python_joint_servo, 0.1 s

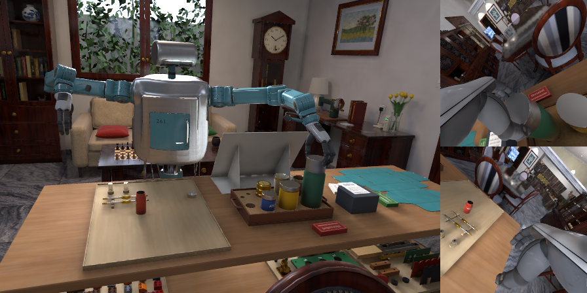R joints 130 81 -106 118 85 -69 28, 469 -360 1093, 0 0 -100, 98 18 0, 67, tips 16 6 124, 24 87 125, 7 88 126. L joints 119 67 -113 67 77 -58 36, 579 591 1042, 0 1 -100, -85 -53 0, 64, tips 15 -8 124, 24 -88 125, 6 -88 125. Torso joints 295. Base. Camera 1659 141 1391, -96 7 -28, 6 100 6
right.servo_j([2.262, 1.416, -1.845, 2.053, 1.480, -1.201, 0.496])
right.gripper.move(0.067)
right.move_thumb(0.016, 0.006, 0.124)
right.move_index(0.024, 0.087, 0.125)
right.move_middle(0.007, 0.088, 0.126)
left.servo_j([2.070, 1.172, -1.973, 1.167, 1.351, -1.020, 0.632])
left.gripper.move(0.064)
left.move_thumb(0.015, -0.008, 0.124)
left.move_index(0.024, -0.088, 0.125)
left.move_middle(0.006, -0.088, 0.125)
torso.move(0.295)
base.move(0.000, 0.000, 0.000)

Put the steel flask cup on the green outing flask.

right.servo_j([2.262, 1.418, -1.846, 2.054, 1.480, -1.200, 0.495])
right.move_thumb(0.016, 0.005, 0.124)
left.servo_j([2.071, 1.174, -1.972, 1.172, 1.348, -1.021, 0.635])
left.gripper.move(0.050)
left.move_thumb(0.019, -0.051, 0.114)
left.move_index(0.022, -0.066, 0.123)
left.move_middle(0.006, -0.066, 0.120)
